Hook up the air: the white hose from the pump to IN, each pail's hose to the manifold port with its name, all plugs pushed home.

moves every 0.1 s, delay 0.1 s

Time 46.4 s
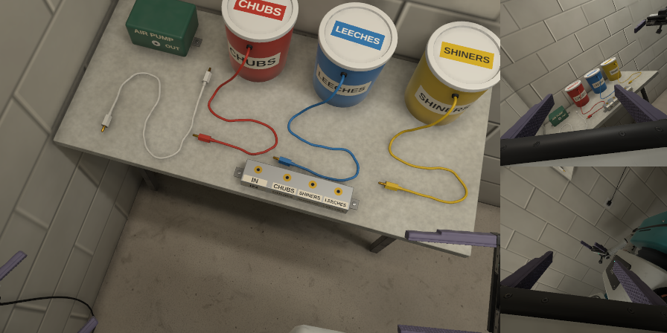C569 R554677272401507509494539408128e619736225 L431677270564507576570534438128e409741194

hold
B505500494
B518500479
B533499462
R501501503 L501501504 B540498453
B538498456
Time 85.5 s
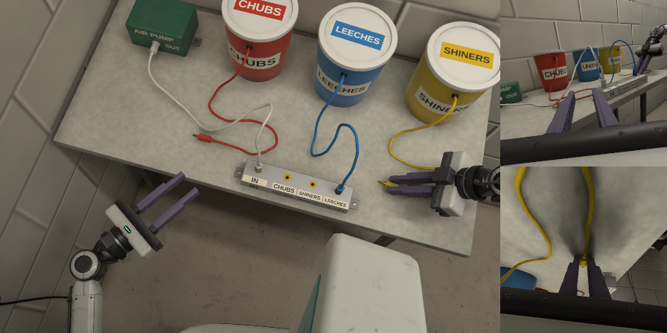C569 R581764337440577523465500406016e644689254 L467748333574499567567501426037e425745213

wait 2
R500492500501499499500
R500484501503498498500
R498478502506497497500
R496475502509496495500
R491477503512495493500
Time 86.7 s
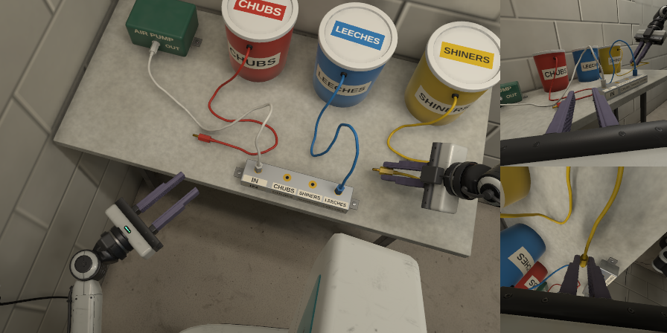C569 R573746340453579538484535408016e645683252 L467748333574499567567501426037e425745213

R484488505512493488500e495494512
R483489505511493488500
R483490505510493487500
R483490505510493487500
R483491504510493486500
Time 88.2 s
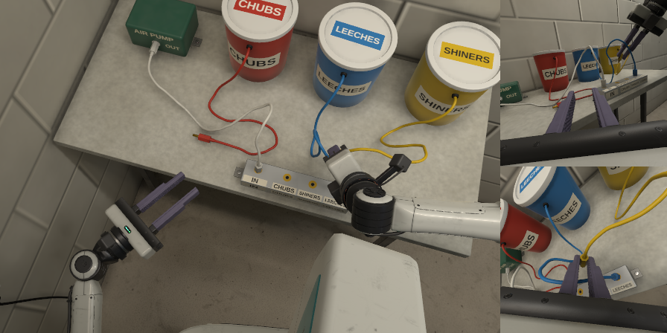C569 R544735345497574567559555441016e621674286 L467748333574499567567501426037e425745213

R484504494503496483500
R486505492502496483500
R487507490501496482500
R489508488501497482500
R492509487500497482500
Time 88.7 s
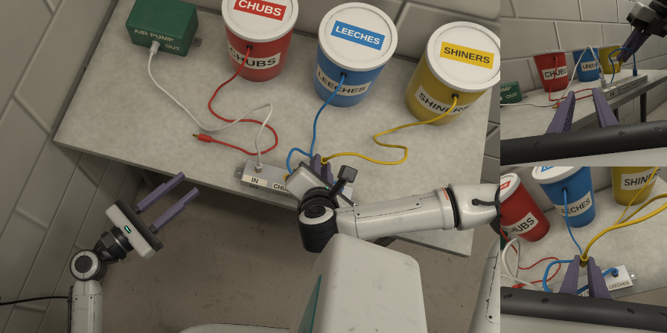C569 R536738341516569570579533448016e600672298 L467748333574499567567501426037e425745213

R496511487498497483500e462494508
R498513488497498483500e462490506
R500513493498498485500e469497504
R501514497498499489500e478504502
R502513499498500494500
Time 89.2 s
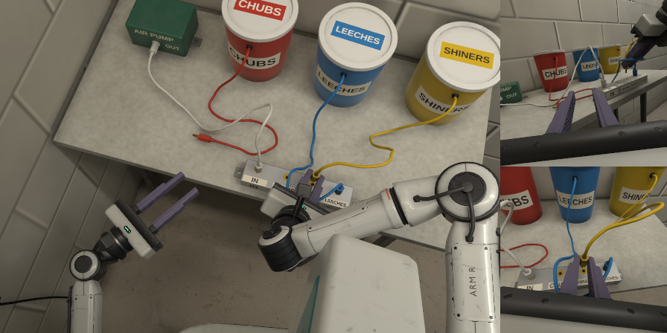C569 R534744335534564569587506452016e579669302 L467748333574499567567501426037e425745213

R501508500
R500504500
R500502500500499500500
hold
hold
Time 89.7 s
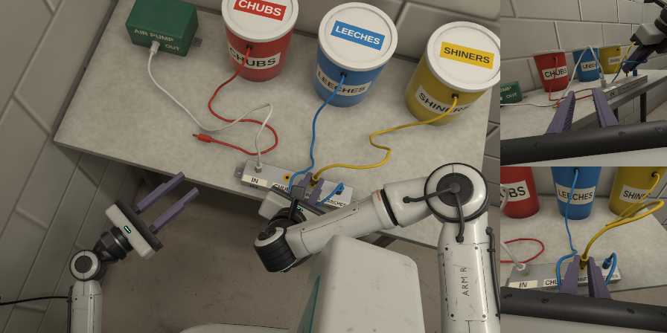C569 R535748335536563569588502452016e576671303 L467748333574499567567501426037e425746213

R500502500
R500504501499500499500
R500506501
R500508500500500500500
R500509500
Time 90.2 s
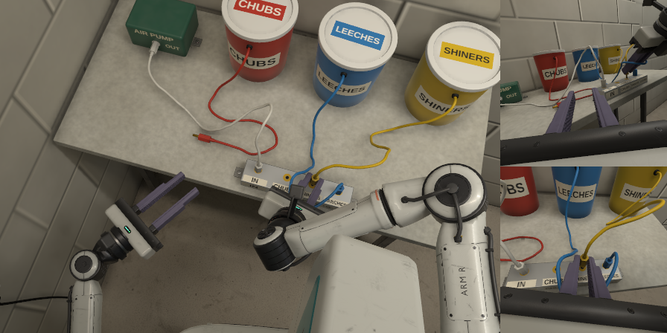C569 R535750335536564568588501452016e576672303 L467748333574499567567501426037e425746213

R500509500
hold
R500505500
hold
hold
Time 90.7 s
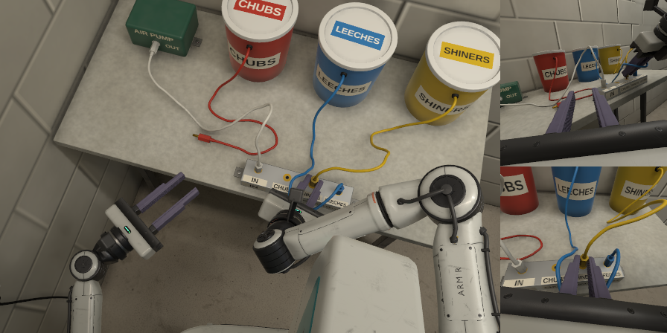C569 R535752335536563569588502452016e575674303 L467748333574499567567501426037e425746213

R499509499498500501500
R499515498498499501500
R499517498498496503500
R500520497497494504500
R499518496496493502500
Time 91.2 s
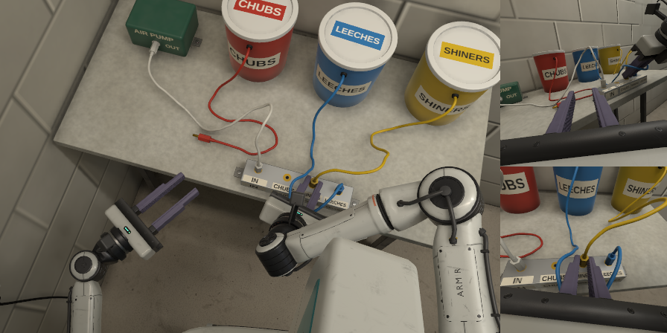C569 R535754335534562571589503455016e575675303 L467748333574498567567501426037e425746213

R498518496496493499500
R498518496494492499500
R498518497492491500500
R499518497491491502500
R500517497492492504500
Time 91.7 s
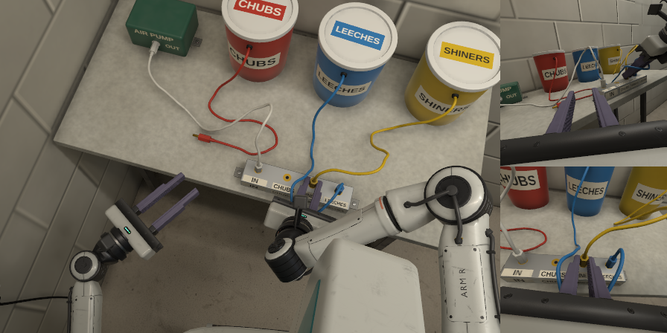C569 R535754336527562574594500465016e577673303 L467748333574498567567501426037e425746213

R500513497495494503500
R500509498497497501500
R500503499498499500500
R500498499499499500500
R500497499
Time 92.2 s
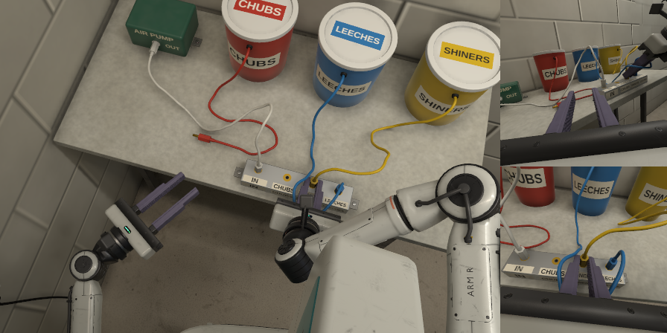C569 R535754336522563574596501471016e581671302 L467748334574499567567501426037e425746213

hold
hold
hold
R500497499501500500516
hold
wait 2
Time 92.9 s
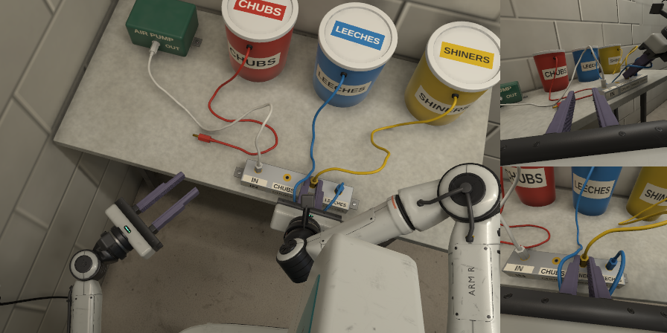C569 R535754336521563574596502471016e582671302 L467748334574499567567501426037e425746213

hold
hold
R499497498 L503501500499501501494
R498492493 L507501501497503503500
R497487488499500500500 L511501503495505506500
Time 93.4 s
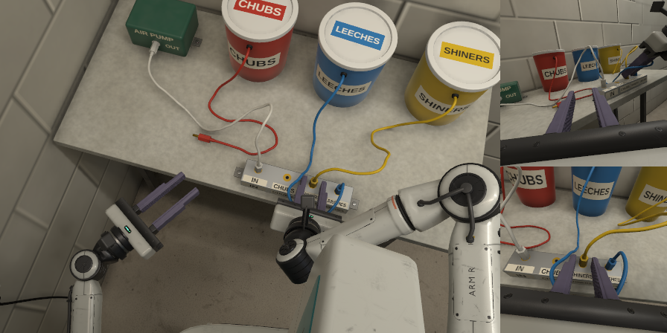C569 R535752335521563575596502471032e581670302 L468748333574499567567501426037e424746214

R496484485 L515501504493507509500
R496482483499500500500 L517502504492508511500
R496481483 L517502504491509512500
R499480486498500501500 L516501505492510512500
R504479491 L514501506492510513500
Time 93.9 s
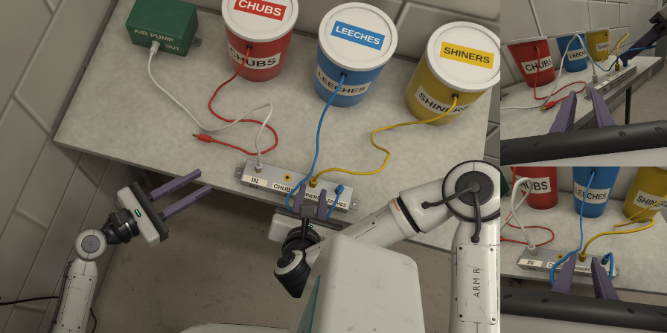C569 R533744327521564574596501472032e581665302 L476749336581521555556501417031e409741225

R509479494499500500500 L513502507492509513500
R511479497499500500500 L512501508493509513500
R513480500498500500500 L510500509494509514500
R516481502498500500500 L507500511494509514500
R518482503498500500500 L505501512494509514500
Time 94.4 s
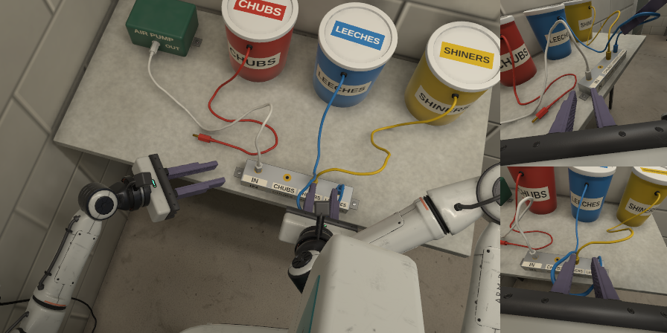C569 R537732325519567572596502473032e590657298 L483749340580548535540501408031e400733248

R518483504 L503500513495510514500
R518484504499500500500 L500499515496510514500
R518485504499499500500 L497499515496509515500
R519486504498499500500 L495500515497509515500
R520486505 L494500515497509515500
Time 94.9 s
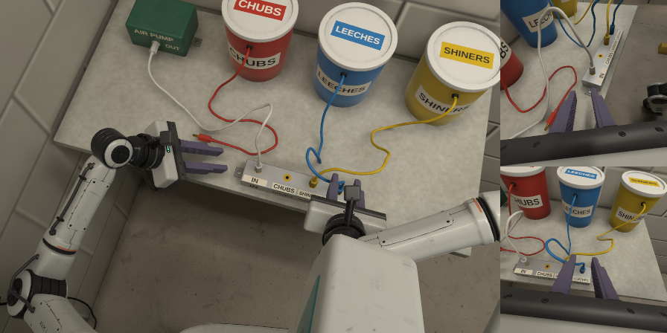C569 R547723326518569570596501474032e605651291 L484749347569571516522500403031e404725273

R520486505499500501500 L492500515498509515500
R519486504499500501500 L491500514499509515500
R520486504498500500500 L490501514499510515500
R520487504 L489501515499510515500
R520487505499500500500 L488501515500509515500
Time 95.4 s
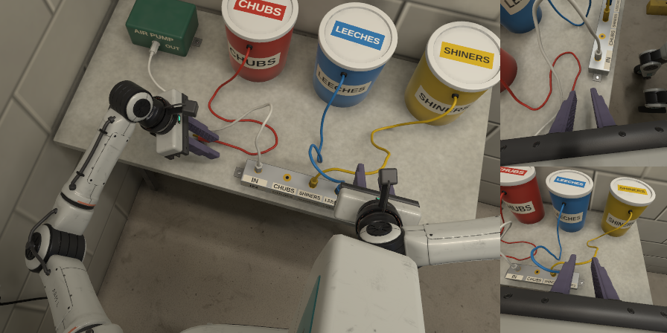C569 R558715329517571568597501474032e620648280 L479750355547588502504500400031e414715292

R520487504499500501500 L487502515501509515500
R520488504498500500500 L488503513502509515500
R518490504 L491506509502508514500
R515491503499499500500 L494509505502507512500
R512493502 L496509502501505509500
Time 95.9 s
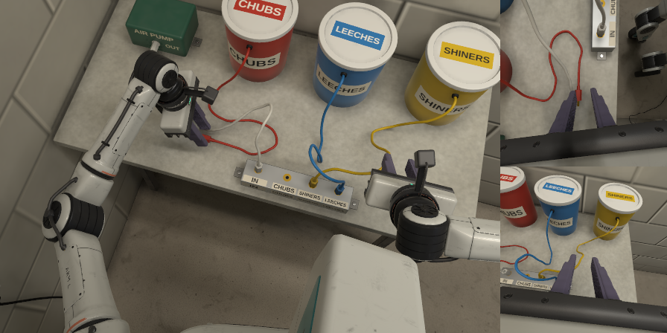C569 R569709331516573566597501475032e630649269 L473751363521598497487500401031e423706302

R507496501 L499506500501503505500
R502498501
hold
hold
hold
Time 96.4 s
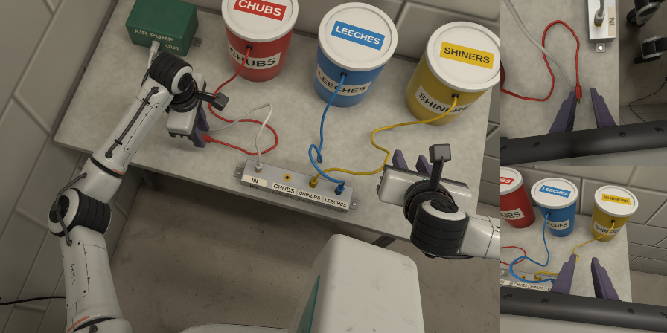C569 R572706332516574566597501476032e633650266 L472754363512599498481500402031e425706303

L501511500500501500500
L503520500500503500500
L503516503500503500500
L503507508500502500500
L503503509
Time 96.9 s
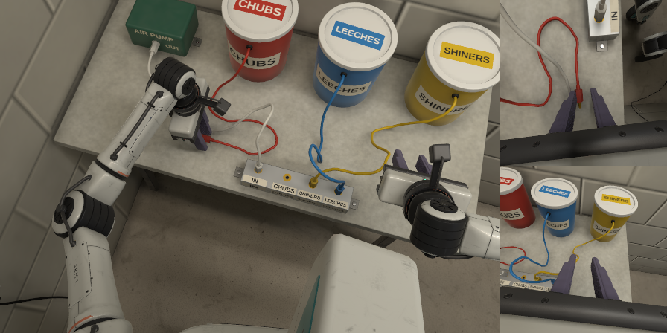C569 R572706332516574566597501475032e633650266 L473760364512599497478500402031e426708302

L502503508
L502506504
L502509501
L501509499
L500507499e499500498
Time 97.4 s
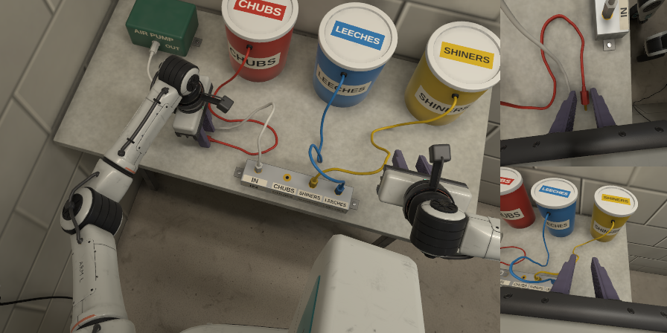C569 R572706332516574566597501475032e633650266 L474763367512599497478500403030e430707304

hold
L500502500
hold
L500501500500500500470
hold
hold
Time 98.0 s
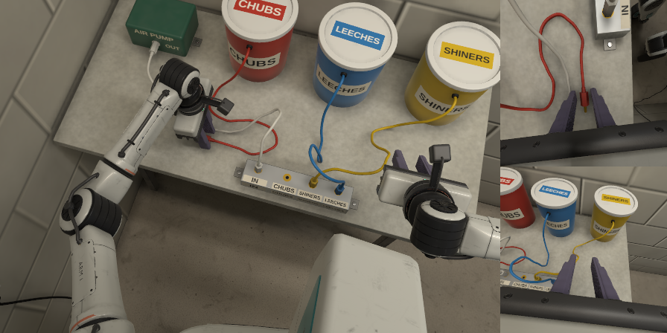C569 R572706332516574566597501475032e633650266 L475765366512599497478500403030e429707303

hold
hold
hold
hold
hold
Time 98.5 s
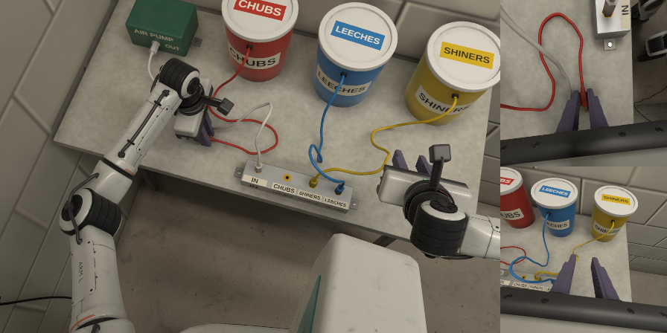C569 R572706332516574566597501475032e633650266 L475765366512599497478500403017e429707303

hold
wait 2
L500489500499499499500
L502476497499498497500
L508468487499496494500
L514468475498494491500
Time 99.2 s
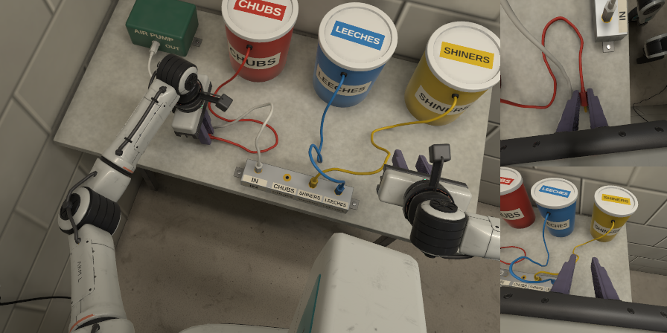C569 R572706332516574566597501475032e633650266 L475760366514599497479500402017e428706304

L518471468497492487500
L522474465496490485500
L524477465496490484500e482514483
L525479467496490484500e484514483
L526480469497490484500e487516482
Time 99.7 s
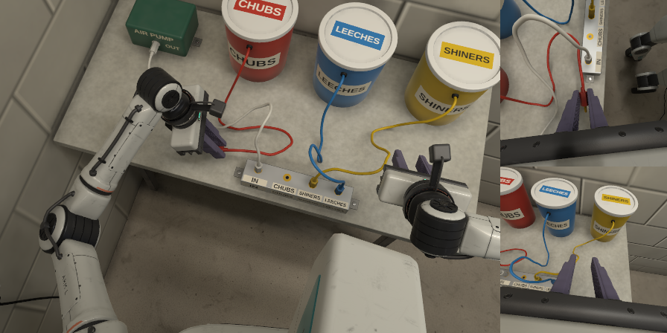C569 R572706332516574566597501476032e633650266 L485744349537593497495499400016e418712296

L527481471498490484500e489517480
L528482473499491484500
L528483476500491483500
L528486478501491484500
L528488480502491484500
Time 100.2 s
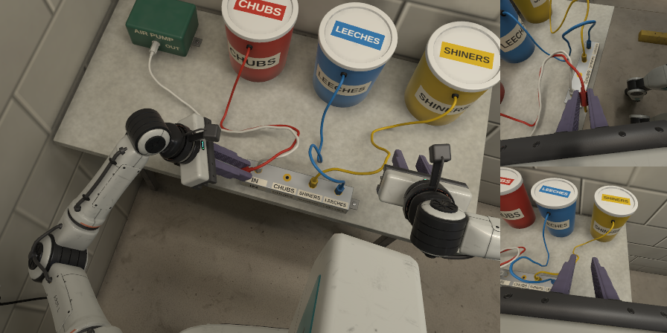C569 R572706332516574566597501476032e633650266 L500734334563578505513495401016e412721285

L528490484503491484500
L529492487504490484500
L529497492504490485500
L528501498505490486500
L523507505507490486500
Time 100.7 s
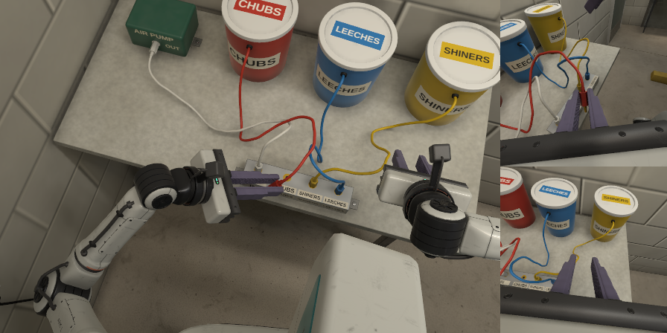C569 R572706332516574566597501476032e633650266 L515730326580556522530494405016e413733270

L517511511508490486500e520529458
L511513515508489487500e526528455
L506514517508489488500e522520457
L501513517508489488500e514513461
L499512516508488488500e510508466
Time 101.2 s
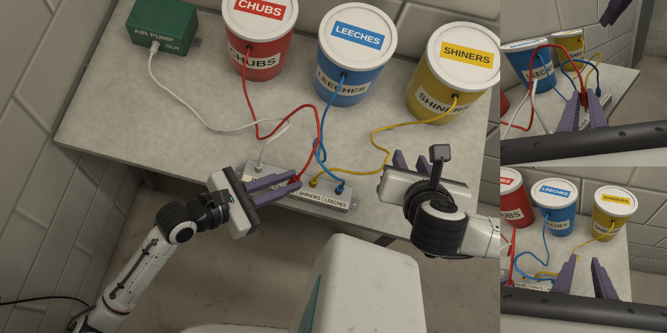C569 R572706332516574566597501475032e633650266 L524735332584530545547497412016e424747249

L498511514509488488500e508505472
L497510512510488489500e504503478
L496509510510488489500
L497508507509489489500
L497509504508490491500
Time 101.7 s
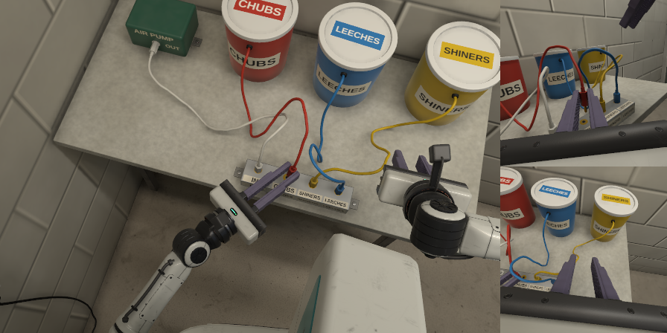C569 R572706332516574566597501476032e633650266 L523741339576502565565499424016e426749236

L496508503507492494500
L497505501504495496500
L499503500
hold
hold
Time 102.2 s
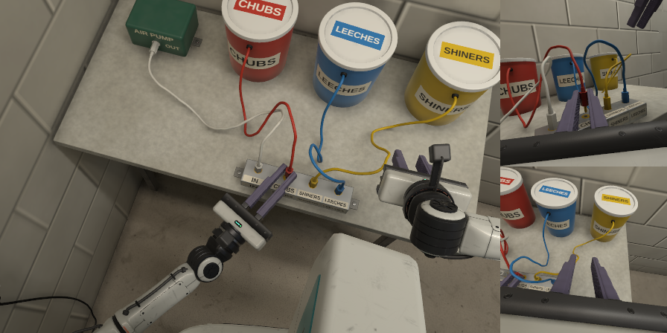C569 R572706332516574566597501475032e633650266 L521745340567488573574498433016e419746242

hold
hold
L499501501
L499504502
L500506501
L500507500
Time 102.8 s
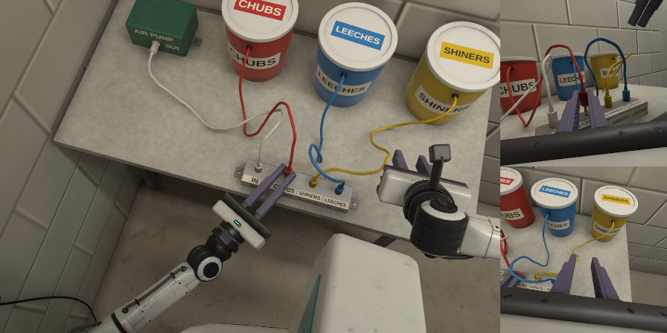C569 R572706332516574566597501475032e633650266 L521746341567488573574499432016e419746243

L500508500
L500509500
hold
L500506500
hold
